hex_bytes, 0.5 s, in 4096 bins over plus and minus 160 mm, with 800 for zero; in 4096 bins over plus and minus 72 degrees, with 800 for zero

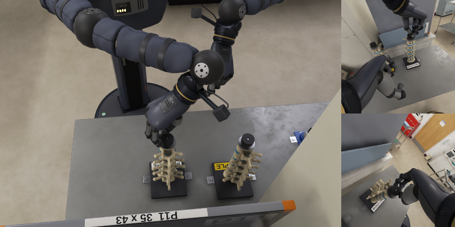R -10 676 391, 0 100 -1, -91 -1 -42, 1, tips -1 42 119, 25 61 125, 5 54 123, -10 43 56, -22 42 51. L 90 698 578, -41 91 -7, -16 1 99, 31, tips 16 -15 108, 16 -79 108, 6 -44 74, -10 -40 66, -21 -39 59. Base. Camera 926, 1 82 57, 100 -1 0

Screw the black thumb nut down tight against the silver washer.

7E780D7FD7FD7FD811FFF7C06D889281E8AA84B80C89D84C802802811800800800800800800800800800AC6800800800800800800800800800800800800800800800800800800
